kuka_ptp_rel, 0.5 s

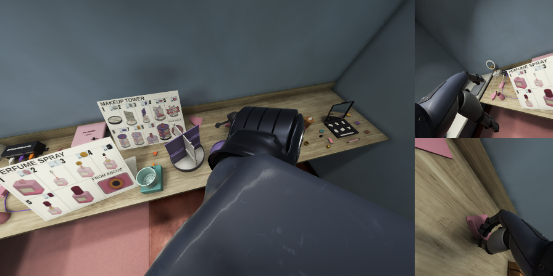R joints -21 24 37 85 1 -51 18, 246 -669 22, -26 -23 -94, 67 -74 0, 8, tips 16 35 124, 24 57 126, 7 57 125, -10 40 66, -22 39 60. L joints 21 74 -8 128 48 -59 40, 529 331 442, 42 -4 -91, -90 8 -42, 96, tips 15 12 123, 24 -105 124, 6 -106 125, -10 -40 66, -21 -39 60. Torso joints 834. Base. Head -59 56. Camera 87 -60 753, 29 -48 -83, -86 -51 0

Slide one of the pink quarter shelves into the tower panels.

R: GRIP(0.0)
R: SET_thumb({thumb_x 0.5, thumb_y 11.9, thumb_z -3.7})
R: SET_index({index_x -1.0, index_y -7.7, index_z -2.8})
R: SET_middle({middle_x -1.0, middle_y -6.9, middle_z -2.8})
R: SET_ring({ring_x 0.1, ring_y 1.0, ring_z -2.0})
R: SET_little({little_x 0.6, little_y -0.1, little_z -2.2})
L: PTP_REL {A1 -0.05, A2 0.04, A3 0.04, A4 0.00, A5 0.01, A6 0.03, A7 0.01}
